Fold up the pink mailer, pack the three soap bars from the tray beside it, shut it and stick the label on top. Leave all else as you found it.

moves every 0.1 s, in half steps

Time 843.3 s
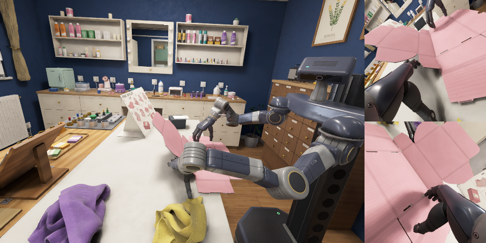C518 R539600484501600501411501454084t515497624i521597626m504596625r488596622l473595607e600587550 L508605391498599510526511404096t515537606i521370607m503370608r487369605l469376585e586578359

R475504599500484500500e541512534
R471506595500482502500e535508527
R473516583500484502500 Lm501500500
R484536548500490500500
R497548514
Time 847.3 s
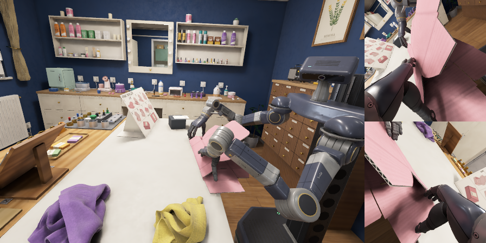C518 R533604503499600500418499443082t510498625i523594626m505595625r488596622l473596606e609592555 L539603413498600505506505400096t515537606i517355593m500362602r487369605l469376585e595594356

Rt505521501 Li509528521m505513509
Rt505519502i499492501 Li509531523m506514510
Rt505515502i499494501m499496501 Li509534523m506515510
Rt505511502i499496501m499497501 Li509536524m507516510
Rt504509501i499497500 Li509540524m507516510
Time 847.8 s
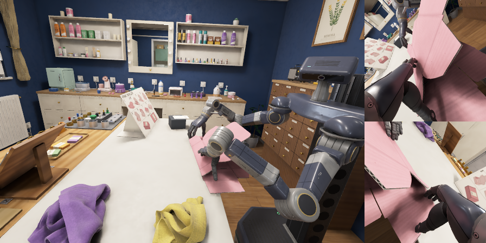C518 R533604503499600500418499443081t511498625i522593626m505595625r488596622l473596606e609592555 L539603414499600506506507400096t515537606i520359597m502365605r487369605l469376585e595594356

Rm499498501 L499522492484508497500i508541523m507517509
L495502492492508497500m507517508
Rt504508501i499498500 L484492499496508498500
Rt504506501i499500500m499500501 L467490509500508500500m502505502
Rt504504501i499501500 L449492509500506500500i503524509m497491496
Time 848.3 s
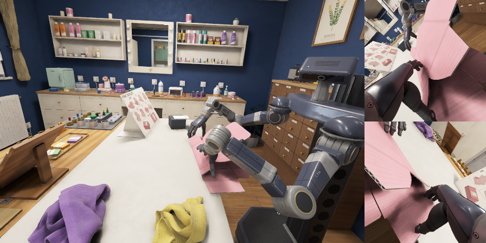C518 R533604503499600500418499443082t511497624i522593626m505595625r488596622l473596606e609592555 L536599415500599513504513401096t515537606i528383614m509382614r487369605l469376585e592592358

Rt504503501 L434492500500502500500i501514505m495488494
Rt504502501i499502500m499501501 L431494488502502502500i501500501
L433502472i500494499m498495497
Ri499503500 L444516459496498500500i498489497
R502542504t504501501 L455524452494492501500i495480491
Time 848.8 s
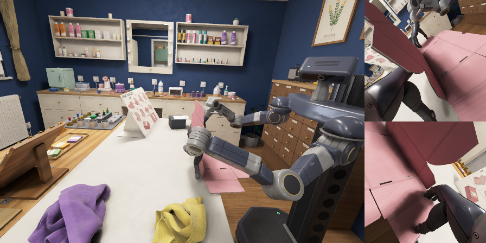C518 R533604503499600500418499443081t511497624i522592626m505594625r488596622l473596606e609592555 L520599410500599515503515401096t515537606i528391618m504370608r487369605l469376585e585582364

L472522462494494501500i494480490
Rt504501500 Li495486492
Li497494496
Rt504503501i499503500 Li499498498
Rt504503501 L498502502
Rt504502501
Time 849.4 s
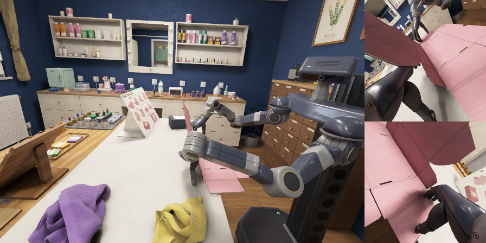C518 R533604503499600500418499443081t511497624i522592626m505594625r488596622l473596606e609592556 L517601405500599513506513401096t515537606i521370607m504370608r487369605l469376585e585580364

hold
L496504502
hold
hold
L505492484494484499500e514502473
L511482463488470499500
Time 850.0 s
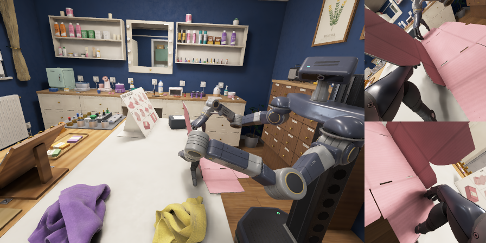C518 R533604503499600499418499443081t511497624i522592626m505594625r488596622l473596606e609592556 L517600402499600509514509401096t515537606i521370607m504370608r487369605l469376585e586580362

L521478444488466499500
L528480431490466497500
L535486416494472499500
L540494410498480498500
L551498417500486498500e558520449
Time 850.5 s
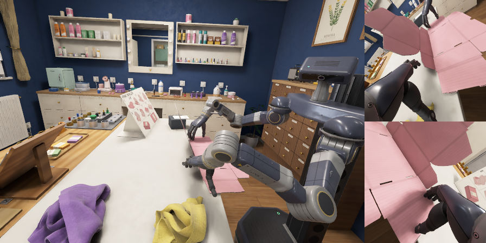C518 R533604503499600499418499443081t511497624i522592626m505594625r488596622l473596606e609592556 L527596380498600503538504408096t515537606i521370607m504370608r487369605l469376585e597585347

L566500432502488500500e564528450
L582506456502492502500e573546459
L594512477504494500500e577554469
L600514497504496500500e586544470
L601516509504500500500e592532469
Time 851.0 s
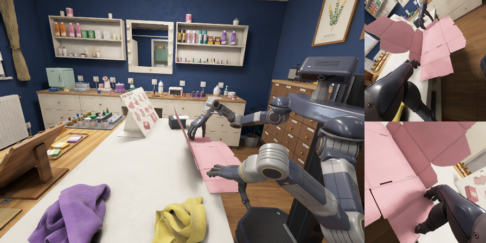C518 R533604503499600500418499443081t511497624i522592626m505594625r488596622l473596606e610592556 L551598371496600506545507411096t515537606i521370607m504370608r487369605l469376585e618596336

L600516519504502500500e590530476
L599516525504500500500e589528484
R502536504 L599516527504500500500e590528492
R502528504t504502500 L597520527e592524498
R500522504 L591528524e591524506
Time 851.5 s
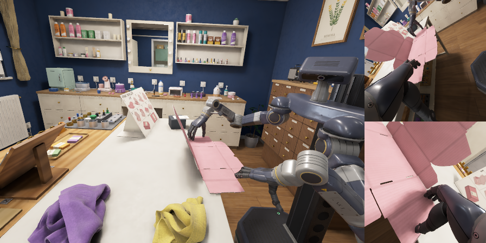C518 R533604503499600500418499443081t511498624i522593626m505595625r488596622l473596606e609592556 L579603377495599508545510411096t515537606i521370607m504370608r487369605l469376585e643604333

R500514504t504503501i499501500 L576536517502502498500e580534521
R500508502t504502501 L545548510e555542533
R500502502i499501500 L512556505e531540533
R502500502 L488538501
R502502500t501502500 L474512496
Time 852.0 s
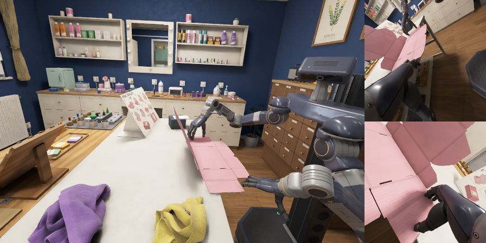C518 R533604503500600500418500443081t515499625i521595626m505596625r488596622l473596606e609591556 L585614379496599509544510411096t515537606i521370607m504370608r487369605l469376585e655613339

R502502500502506500500t500498499i500502499m499501500 L461500490500504500500
R500502500500508500500m499501500 L450500482500510500500
R498502502500508498500 L444500481500512500500
R498502502500508498500 L442500483500512502500
R498502502502510500500m499500500 L445500487500512502500
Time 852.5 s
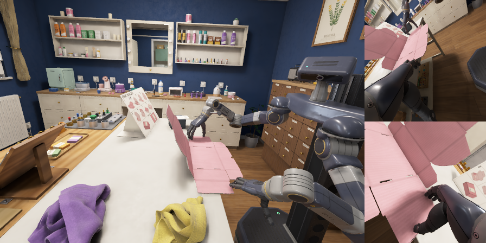C518 R532604504501600500414500448084t515497624i521597625m504597625r488596622l473596606e609591556 L572614375497599510536511407096t515537606i521370607m504370608r488369605l469376585e643607335

R500502500502508500500 L451500488498512502500e453470488
R500502502500508500500 L459500490498510502500e461474490
R498502502500508498500 L467496493500506500500e467480495
Rm500500501 L486472497500504500500e477478492
R500502500500502500500 L498446498e481468488
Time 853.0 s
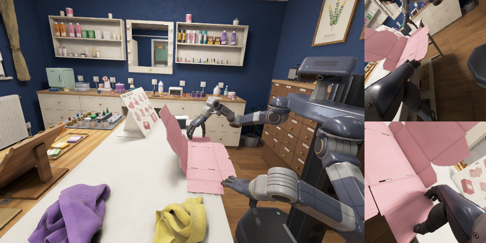C518 R531604504501600500411501454084t515497624i521597625m504596625r488596622l473596606e609591555 L562612372497599510529511405096t515537606i521370607m504370608r488369605l469376585e633600332

L478438500498500500500e463456487
R502502502 L442444501e437444494
L418460500496500498500
L407474498492500499500
L405482499492498499500
